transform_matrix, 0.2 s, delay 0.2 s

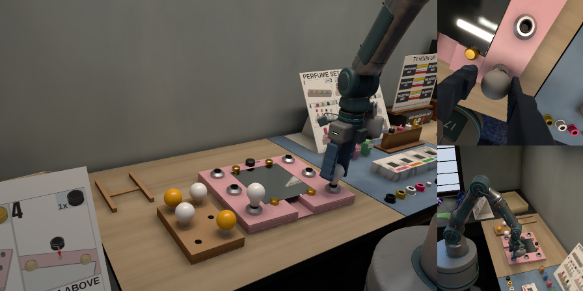R 445 -107 81, 0 0 -100, 24 -97 0, 54. Base. Camera -196 572 514, 83 -40 -39, -42 -91 4
matrix: 0.970 0.245 0.000 0.445 0.245 -0.970 0.004 -0.107 0.001 -0.004 -1.000 0.081; gripper: 0.054
base: 0.000 0.000 0.000

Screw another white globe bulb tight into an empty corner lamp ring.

matrix: 0.372 0.928 0.005 0.462 0.928 -0.372 0.003 -0.095 0.005 0.003 -1.000 0.080
